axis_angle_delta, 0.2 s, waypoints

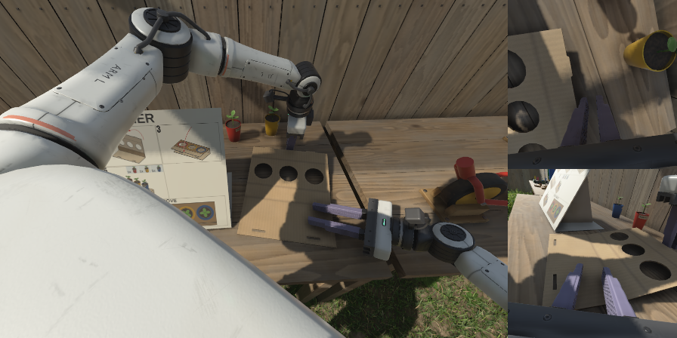R 429 58 838, -16 93 -34, 99 17 0, 36. L 615 240 853, 19 10 -98, 86 46 21, 16. Base. Head 36 49. Camera 131 46 1304, 53 39 -75, 59 -81 0

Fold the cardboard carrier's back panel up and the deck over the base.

right position: -0.1 -0.4 -2.0; rotation: -0.98 -0.03 -0.19 2.8
left position: -0.4 -0.3 0.5; rotation: 0.41 -0.68 -0.60 0.2
base: 0.0 0.0 0.0
head: -0.8 -0.2
